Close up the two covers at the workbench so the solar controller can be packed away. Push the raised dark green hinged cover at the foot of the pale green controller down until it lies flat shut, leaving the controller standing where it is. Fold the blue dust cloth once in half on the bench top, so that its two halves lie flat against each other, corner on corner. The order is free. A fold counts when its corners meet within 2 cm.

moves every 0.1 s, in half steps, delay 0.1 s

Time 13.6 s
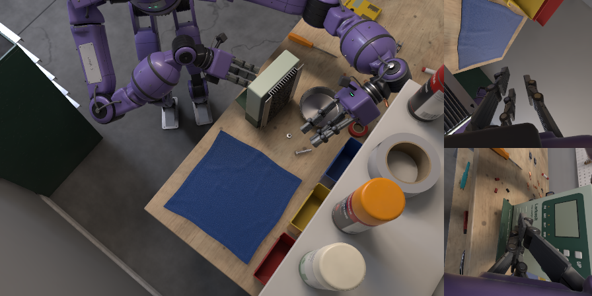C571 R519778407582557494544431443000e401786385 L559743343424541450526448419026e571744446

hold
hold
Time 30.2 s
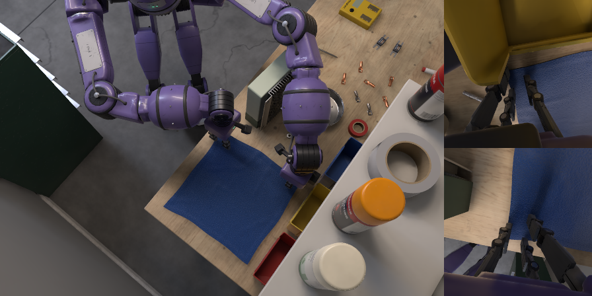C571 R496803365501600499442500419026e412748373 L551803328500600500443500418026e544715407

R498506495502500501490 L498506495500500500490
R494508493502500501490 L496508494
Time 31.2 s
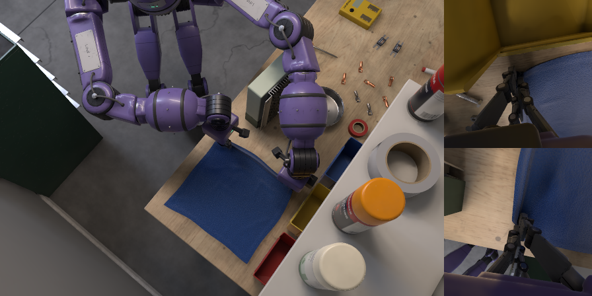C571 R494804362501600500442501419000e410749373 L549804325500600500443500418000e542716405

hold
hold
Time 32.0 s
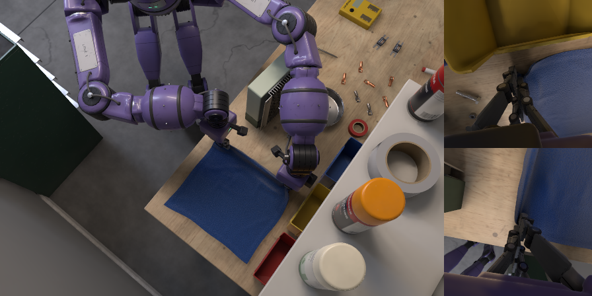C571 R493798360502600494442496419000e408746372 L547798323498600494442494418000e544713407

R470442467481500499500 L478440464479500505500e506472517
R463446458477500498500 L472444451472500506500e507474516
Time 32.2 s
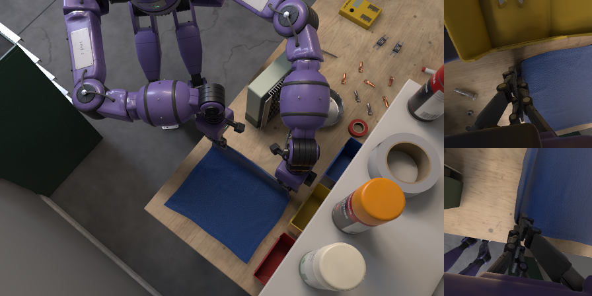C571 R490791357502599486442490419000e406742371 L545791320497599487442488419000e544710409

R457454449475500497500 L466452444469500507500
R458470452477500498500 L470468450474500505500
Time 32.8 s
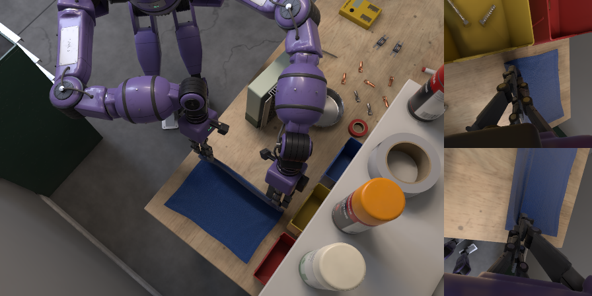C571 R481782345505594467441476423000e394735369 L536782308490593466443467425000e545706411

R495500502
hold
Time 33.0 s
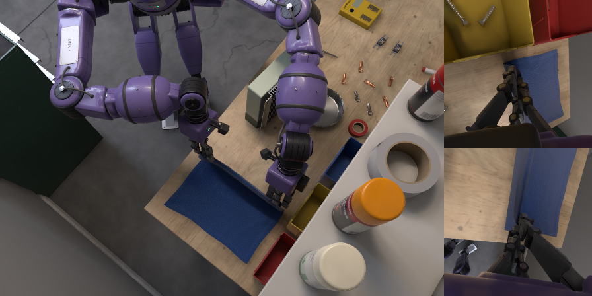C571 R481782345505594466441476423000e394735369 L536782308490593465443466425000e545706411

hold
hold
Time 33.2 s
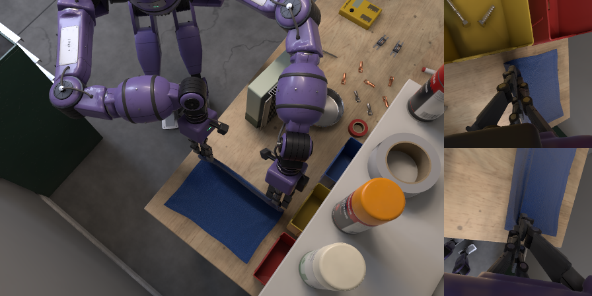C571 R481782345505594466441475423000e394735369 L535782308490593465443466425000e546706411

hold
R496500500 L504498495
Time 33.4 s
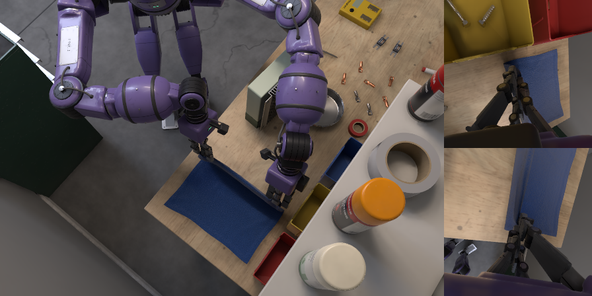C571 R481782345505594466441475423000e394735369 L536782308490593465443466425000e546706411

R484496485496502505500 L494494483492498499500
R470494467491502512500 L479490464485498501500
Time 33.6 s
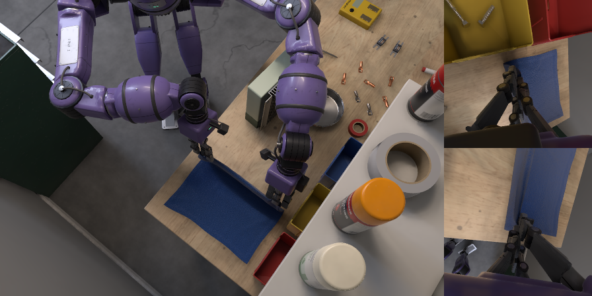C571 R480782344505594466441475423000e394735369 L535782307490593465443466425000e545706411

R458500447485502516500 L466492444478498502500
R448510435483504517500 L456500430473498503500
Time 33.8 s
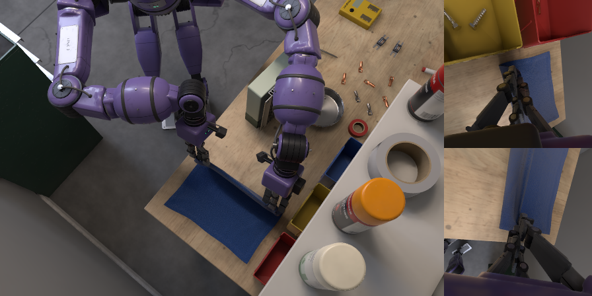C571 R476782338499592460442466426000e393733369 L530781301489589457444458429000e544707409

R446526434483504515500 L455518427473498503500
R453538439486502514500 L461536434476496501500
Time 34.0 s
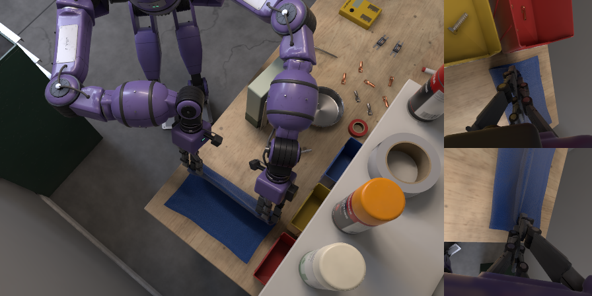C571 R471783332494589455443460428000e392733369 L526782295488586450444453432000e543708408

R461548451489502511500 L470544445480498501500
R469550464493502508500 L479544455485498501500
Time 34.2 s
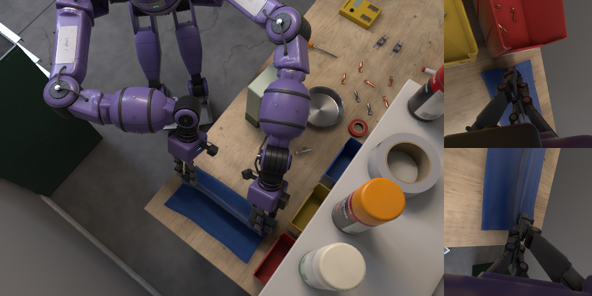C571 R467788326490587451444455431000e390734369 L521787289487582444445447435000e540711404

R473548475495500507500 L485544466489498500500
R478542479496500505500 L488542474493498502500e480528479
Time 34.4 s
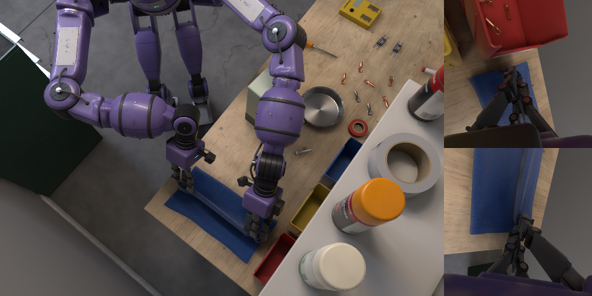C571 R464793322488585449445452432000e389737369 L518792284487580441445444437000e537716401

R482534485 L495532481496498500500
R488526491 L501522485
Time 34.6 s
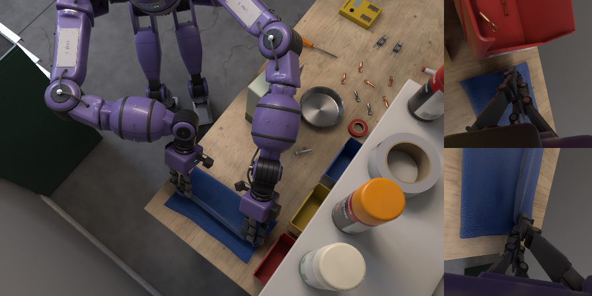C571 R462798320487584448446450433000e388739369 L516796282486579440446443438000e535719399

R493512497 L504510491
hold
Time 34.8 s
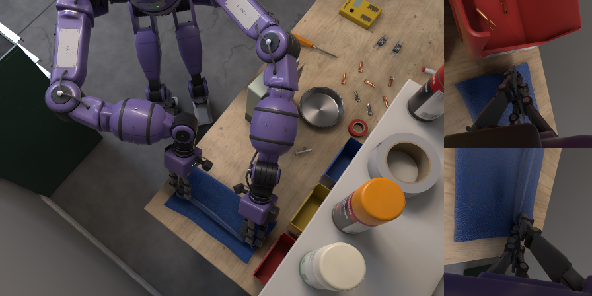C571 R462800319487584448446450433000e388740369 L516798281486579440446443438000e534721397

R495502502
R495502502
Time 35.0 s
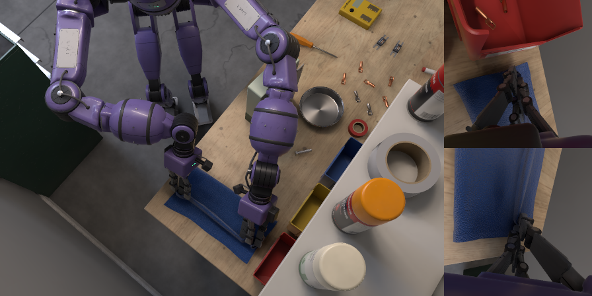C571 R462800319487584448446450433000e388740369 L516798281486578440446443438000e534721397

R495502502502500501515 L508498497498498499515
R494498500 L505494493
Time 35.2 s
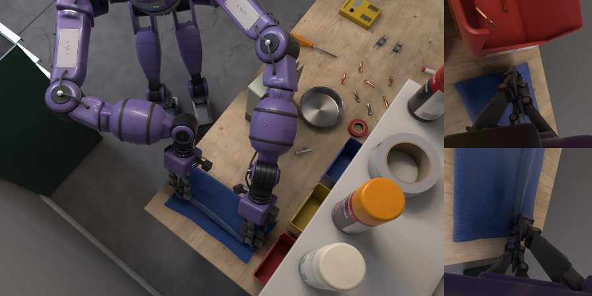C571 R462800319487584448446450433000e388740369 L516798281486578439446443438000e534721397

R491494496501502503530 L502490490499498497530
R490492494 L500486489
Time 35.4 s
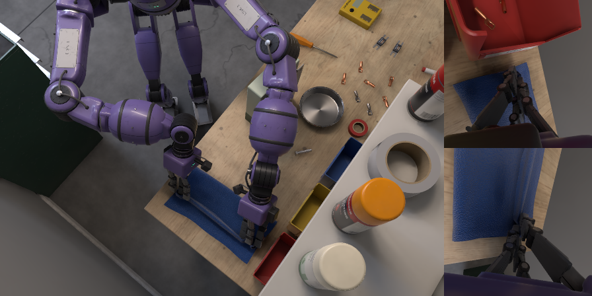C571 R461800318487584448446450433004e387740369 L516798280486578439446443439000e533721397

R492490493 L495488490
R494492493 L497492492
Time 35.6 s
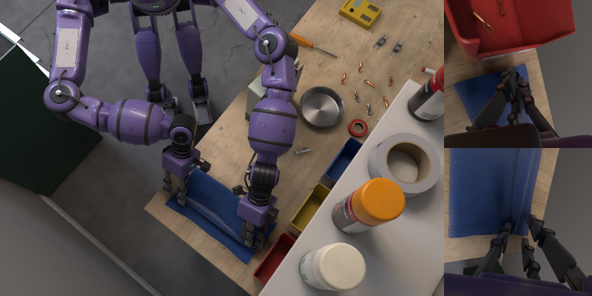C571 R460799318486584448445450433030e387740369 L516796279487578439446443438008e532721397

R496496494 L494496493
R494496489 L491494490
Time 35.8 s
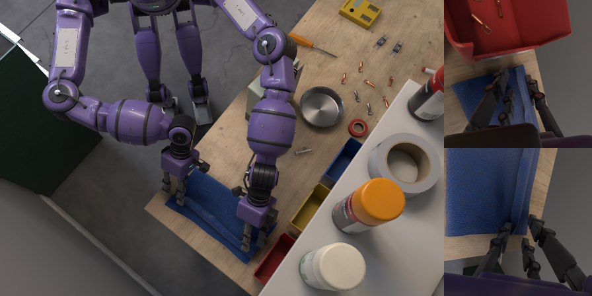C571 R459798317486584448446450433030e386739369 L515796278487578439446443438030e531721396

R487494482 L487494482
R482494474500500500503 L484496475
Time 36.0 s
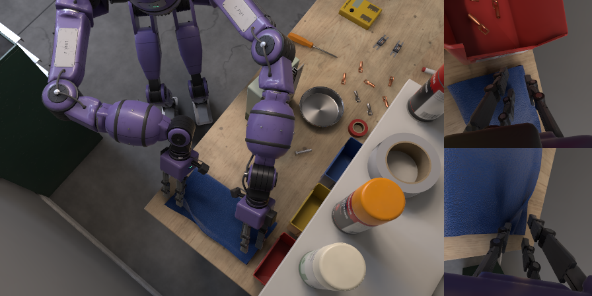C571 R458797315486584448446450433030e386739369 L514795277487578439446443438030e529722395

R479498471 L479500471500500500503
R480502473 L481502471
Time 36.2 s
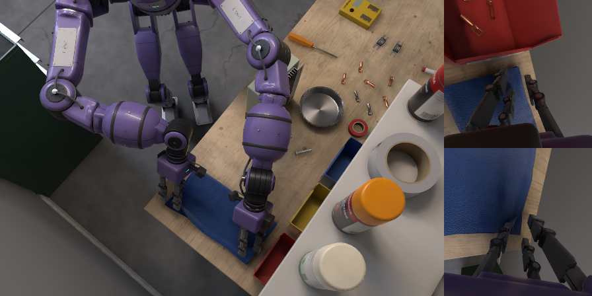C571 R456797312486584448446450433030e384738369 L511795273487578439446443438030e526724392

R483504478 L485504477
R492504488 L492504488
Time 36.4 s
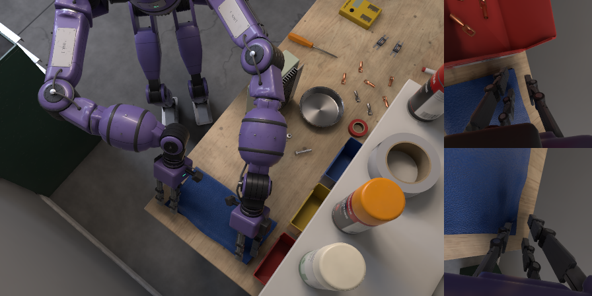C571 R454797310486585448446450433031e384738369 L510795271487578439446443438030e524726391

hold
R500500500
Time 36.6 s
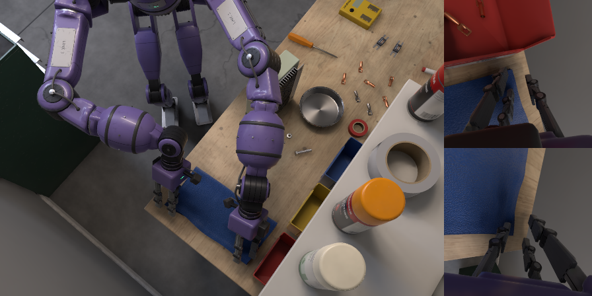C571 R454798309486585448446450433033e383739369 L509795270487578439446443438033e522727390

hold
hold
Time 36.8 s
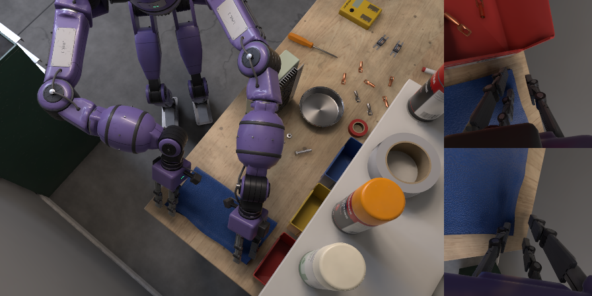C571 R454797309486584448446450433033e383739369 L509795270487578439446443438033e521727390

hold
R494500498 L502488501500500500503
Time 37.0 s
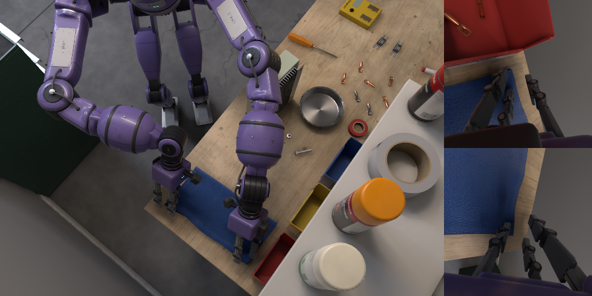C571 R454797309486584448446450433033e383739369 L509795270487578439446443438033e521727390

R489498496 L503474503500500500507
R481492495 L502460505
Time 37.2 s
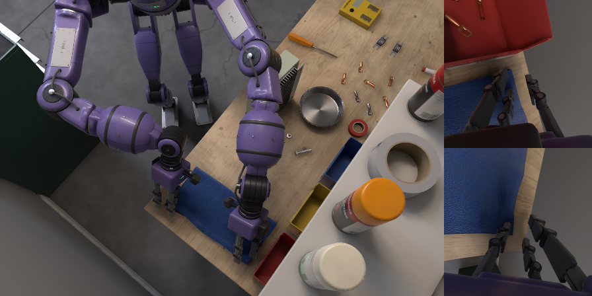C571 R453797308486584448446450433033e383739369 L509793270487578439446443438033e522727390

R476482495500500500510 L503454508500500500514
R482462497 L508446512
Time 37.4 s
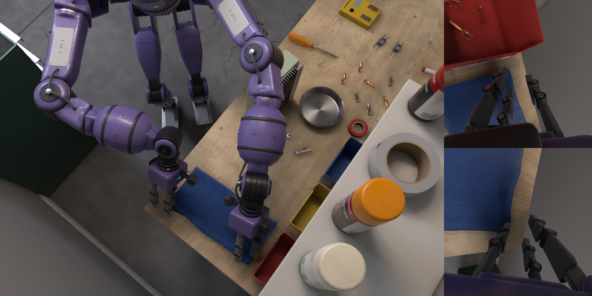C571 R450796308486584448446450433033e381738370 L510789271487578439446443438039e523724391

R494440504500500500521 L514446520500500500509
R511424517 L516442525
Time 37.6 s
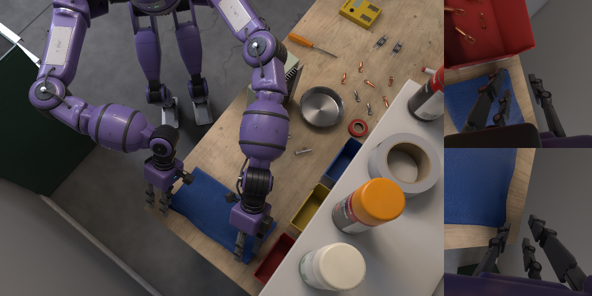C571 R449791308486584448446450433033e379736370 L511783273488578438446443439049e525720393

R519422524500500500524 L518444526502500501505
R519434522 L517454524e519464522
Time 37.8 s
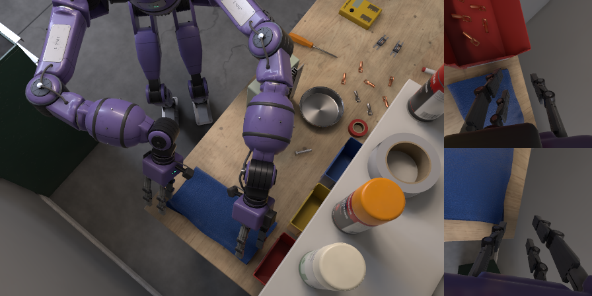C571 R450782310487584448446450433059e379732370 L513776276488578438446443438058e528715395

R515452517 L511466517e514470520
R508474507 L505482508
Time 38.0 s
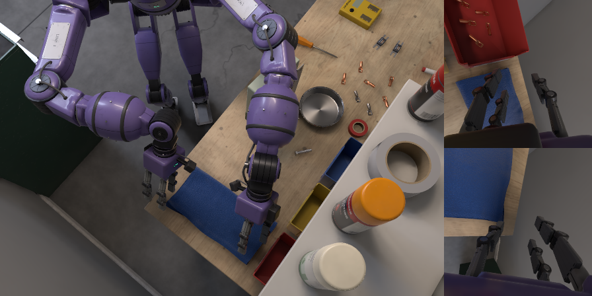C571 R452776312487584448446450433060e380729370 L514772278488578439446443438060e531711398

hold
R500504500
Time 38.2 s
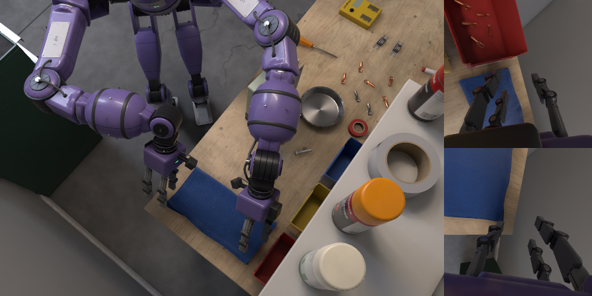C571 R453773313486584448446450433060e381726370 L515770279487578439446443438060e532708399

R500502500
R500504500
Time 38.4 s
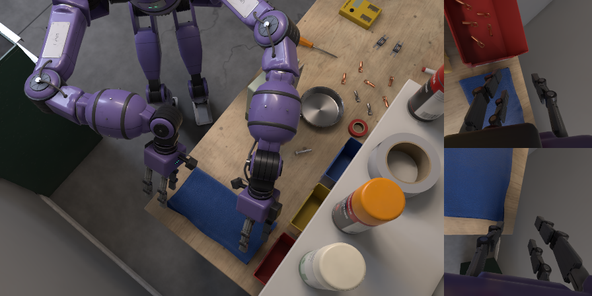C571 R453774313486584448446450433060e381727370 L515770279487578439446443438060e532709399

R497518497
R495538490
